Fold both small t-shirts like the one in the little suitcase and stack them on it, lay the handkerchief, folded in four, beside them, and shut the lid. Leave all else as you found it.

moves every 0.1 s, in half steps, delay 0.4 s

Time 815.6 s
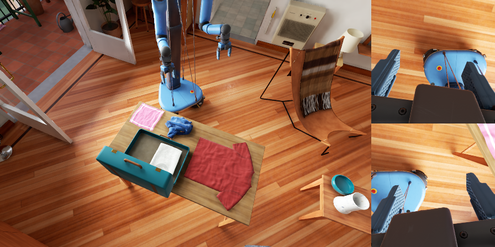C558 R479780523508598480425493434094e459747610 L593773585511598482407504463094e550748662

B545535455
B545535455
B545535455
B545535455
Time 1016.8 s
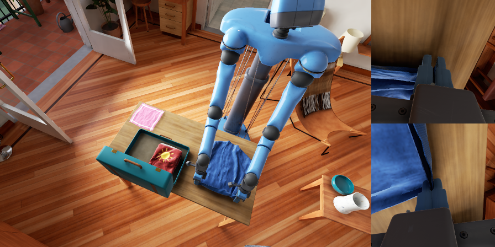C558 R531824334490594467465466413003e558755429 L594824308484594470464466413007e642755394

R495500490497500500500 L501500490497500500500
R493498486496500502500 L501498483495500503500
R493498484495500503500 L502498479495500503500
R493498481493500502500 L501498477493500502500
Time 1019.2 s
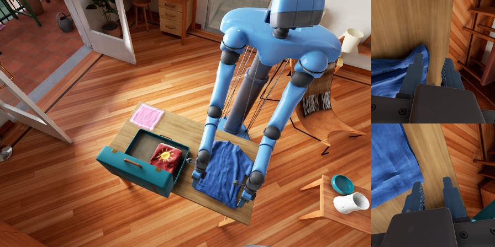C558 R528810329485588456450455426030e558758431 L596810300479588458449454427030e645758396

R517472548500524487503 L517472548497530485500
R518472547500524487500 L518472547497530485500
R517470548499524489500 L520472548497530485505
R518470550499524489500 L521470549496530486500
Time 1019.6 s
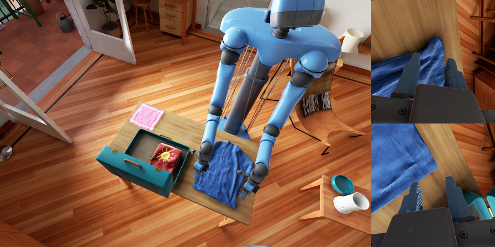C558 R532803340486589457434459437037e561765440 L601803311479589460430457443038e649766404

R518470550500524487505 L521470549496530486500
R518472550500524487500 L520472551497530485500
R518478550499524486500 L518478550497530485500
R517484551499524486500 L520484548496530486500
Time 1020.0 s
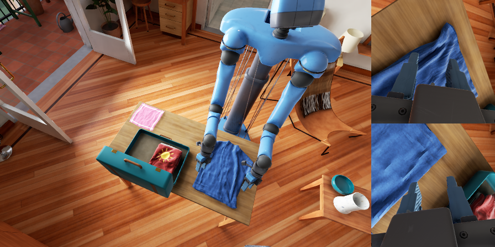C558 R536797351486590459420466451040e563770447 L605797322480590462414465462043e652771410

R516488553499524489500 L521488549496530489503
R516492553499524489500 L521492552496530489500
R519494552499524489500 L521494552496530489500
R519496552498524487500 L520496551496530489500
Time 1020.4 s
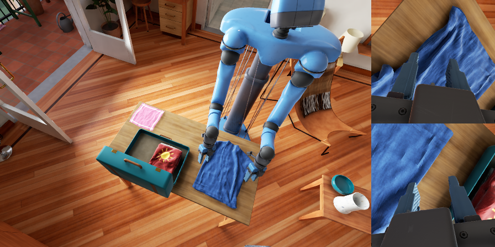C558 R541791362488591461409474468045e565774453 L610791333481591463405474485043e655774416

R516498553499524486500 L520496551496530489500
R516498553500524487500 L521498552496530489500
R519496552499526489500 L521498552498530490500
R519496552498526487500 L520496551498530490500
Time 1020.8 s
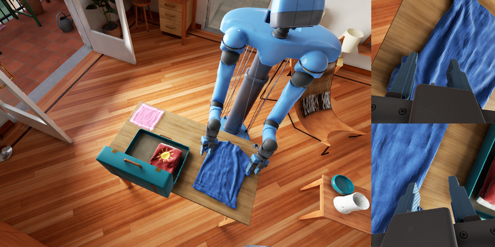C558 R545790374489592462403482486045e567778461 L615790345480591465402482509046e659778423

R517496554498524487500 L520496551495530490500
R517496554500524487500 L521496552495530490500
R517496548499522489500 L520496548496526489500
R510498529501514493500 L512498529498516493500
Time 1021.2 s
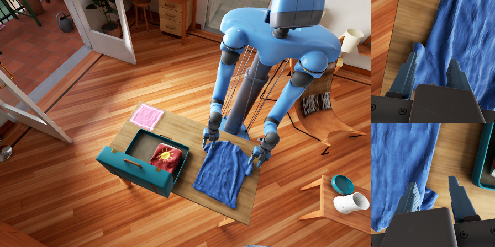C558 R548789385490592462401492506045e569781470 L619789356479592467406490532046e663781431

R502500510500504497500 L504500508
hold
hold
hold
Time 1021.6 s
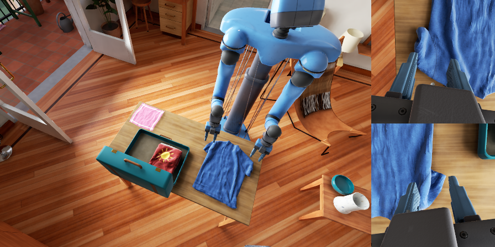C558 R552788397492592462403501523045e572783479 L624788367479592468414499551046e667783439

hold
hold
L502498501
L500498500
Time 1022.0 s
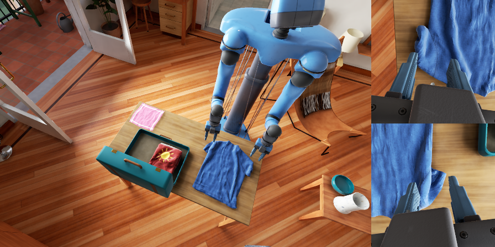C558 R552788397492592462403501523045e572783480 L624788367479592468415499552046e668783440

hold
hold
hold
R506524515510498498505 L515524507508502496504
R508548531518498494510 L527548515516502493509
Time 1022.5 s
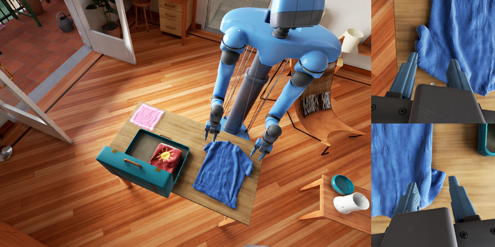C558 R552788397492592462403501523045e572783480 L624788367479592468415499552046e668783440

R512556536519498493500 L531556516521502491500
R512556536519498493508 L531556516519504490514
R510556537519496493500 L530556517518504491500
R510550535519496493500 L528550516516502493500
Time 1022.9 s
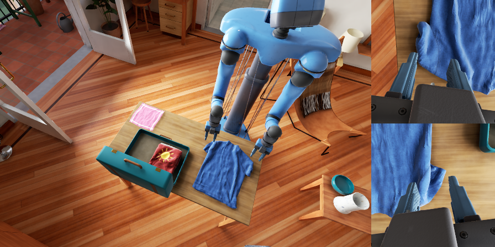C558 R553792399494594467403501522046e572783481 L626792368481594472415498552046e668783441

R506530521 L518530510511502496500
L506510502504500498500
L500500500
hold
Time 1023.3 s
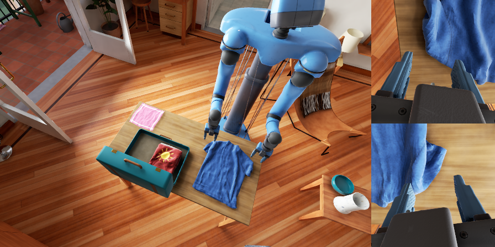C558 R555805407500598481402504521060e573784486 L633804372487598487416496554060e670784443

hold
hold
B502498504
B510491515
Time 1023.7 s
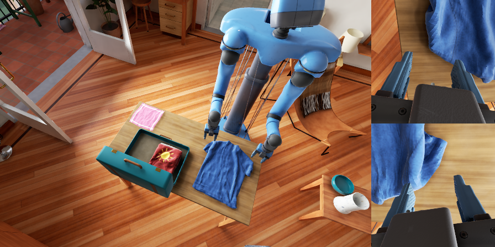C558 R556807409501599484402504520060e574784488 L634807372488599490416495554060e671784444

B519481530
B527474540
B530472544
B528475541
B520481531
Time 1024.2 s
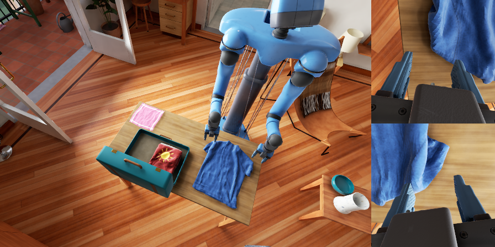C558 R556806405501599484402504517060e572784486 L635806371488599489414495551060e670784444

R507496504 B510491516
hold
hold
hold
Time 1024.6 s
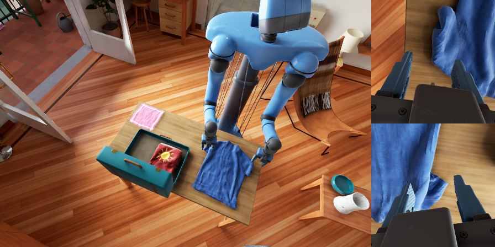C558 R550808388504599485400505504060e558784470 L633807364490599488408496540060e660784441

hold
hold
hold
hold
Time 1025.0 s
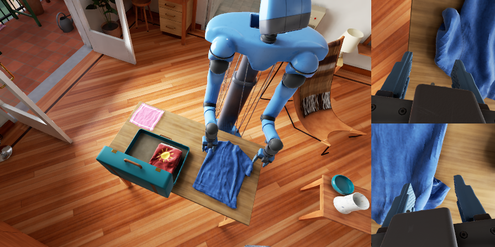C558 R552807387504599484400504503060e555784467 L636807364490599488408495539060e659784441

hold
hold
R500498503500502500497 L494498498500500500497
R498498509498510499500 L459496481496500502500
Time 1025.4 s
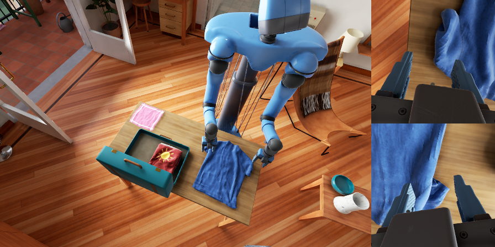C558 R551807386504599485400504503060e555784467 L635807364490599488408495539060e659784441

R497496516497520497500 L423492464490500505500
R497494519496524499500 L410488458488500505500
R499492520496524499494 L409486459486500507500
R499492520496524499500 L407488458488502508496
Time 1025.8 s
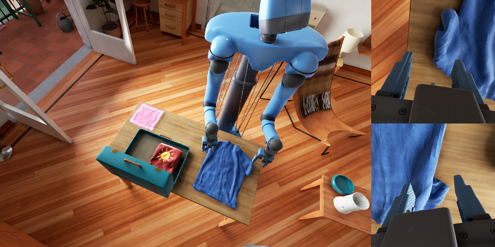C558 R552807387504599484400504504060e555784467 L633807363490599487408495538060e659784440

R499494520497522497497 L407488458488502508493
R499494520497522497500 L408488457486500507500
R499494520497524500497 L408488457488500505500
R499494520496524499500 L407486458489500507500
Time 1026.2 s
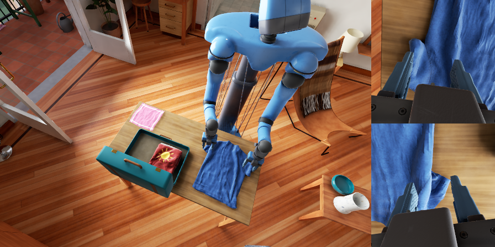C558 R551805391502598480403506522051e556784473 L613804354486597479408495539053e653782433

R499494520496524499497 L407486458488502508495
R499494520497524497500 L410488461486502507500
R499494520497522497500 L412492465488500505500
R498496512 L414498472489498504500
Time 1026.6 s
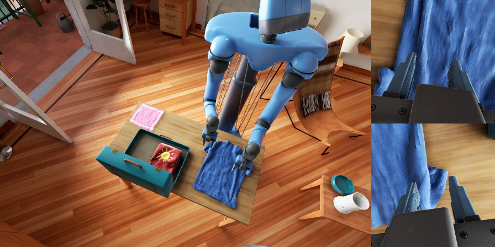C558 R551804395498597478408508539045e556784478 L593802345482594470408495540050e645779425

R499498504500504500500 L416502479490496502500
L419504484492494501500
L422506487493494499497
L424508488491494498500
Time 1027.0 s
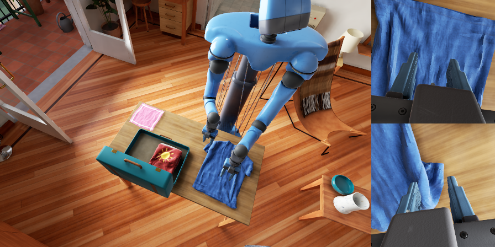C558 R551803400496597476416510554042e556784484 L573800337478590462409495541045e635774418

L422508490491496498500
L421508491493496499500
L421508488493494499500
L421508488493494499500
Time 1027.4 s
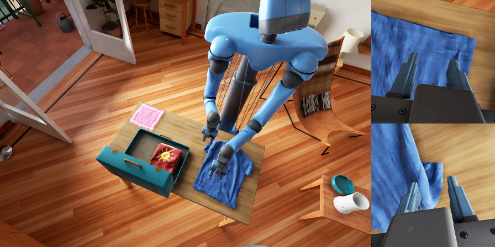C558 R550803400496597476417510555042e556783484 L555801333480588456407497537045e624768414

L428506489493496499500
L455504494494498500500
hold
hold
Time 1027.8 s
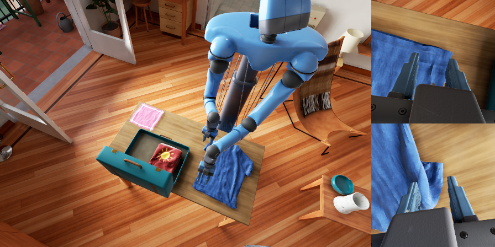C558 R550803400496597476417510555042e556783484 L537804331483585450406501533042e611758410

hold
hold
R500500500
hold
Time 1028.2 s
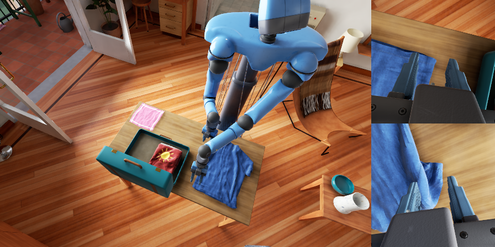C558 R550803400496597476417510555042e556783484 L529804330484584447405502531042e603749408

L498500499
hold
hold
hold
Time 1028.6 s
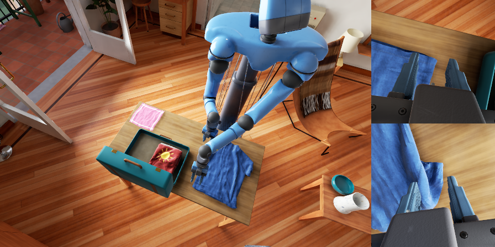C558 R550803400496597476417510555042e556783484 L529804330484584448405502532042e603749408

R500504500 L502504501
R500516500e500518500 L502516501e500518500
R500532500e500534500 L500534500e498534499
R500544500e500542503 L500546500e498540499
R500548500e500540506 L498546499e498538499
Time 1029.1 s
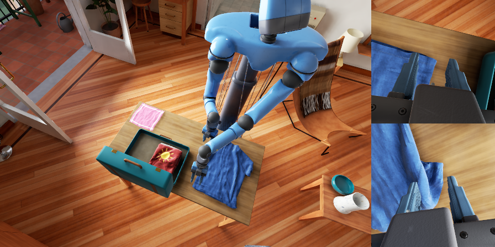C558 R551803400496597476417510555042e556783484 L529804330484584448405502532042e603749408

R500544500e500540503 L500544500e498538499
R500534500e500540497 L500534500e500540500
R500518500e501534493 L500518500e500534500
hold
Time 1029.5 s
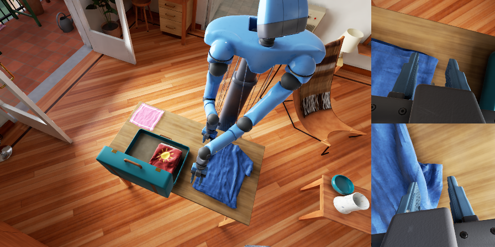C558 R551810400496597476417510555042e556789485 L529812330484584448405502532042e603755408

hold
hold
hold
R500506500500500500495 L500502500500500500494
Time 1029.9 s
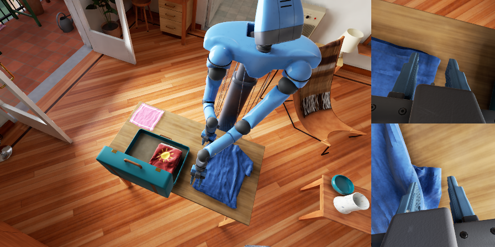C558 R550817400496597476417510555042e556798485 L529819330484584448405502532042e603763408

R498528496500504500500 L500518494
R498548493500506500500 L498532487
R498540496498504499500 L498528490
R498522499498502499500 L500516497
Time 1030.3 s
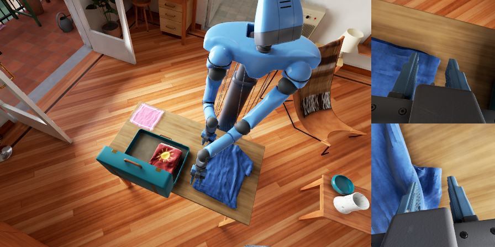C558 R550817400496597476417510555042e556798484 L529819330484584448405502532042e603763408

R500512500 L502512501
R500510500 L502508501
R500506500 L500504500
hold
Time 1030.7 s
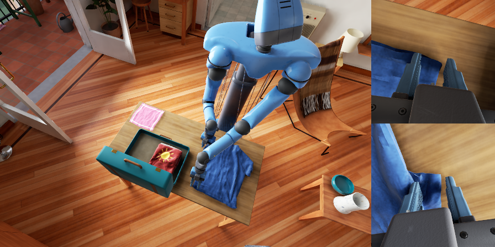C558 R550825399496597476419511557037e556798487 L528824328484584448405502531036e601760406

hold
R500504500500500500495 L500502500500498500496
hold
hold
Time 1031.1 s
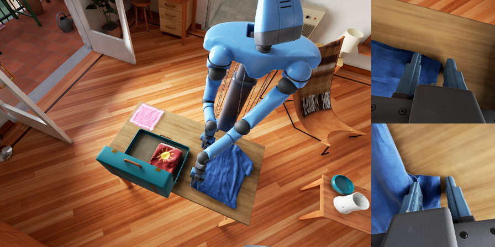C558 R550827399495597475419511557037e557797488 L529826328484584447405502532036e601759405

hold
R501504498500500497495 L500500500502500501492
R503504497 L501500498
R505504497500500500495 L504502498500500500497
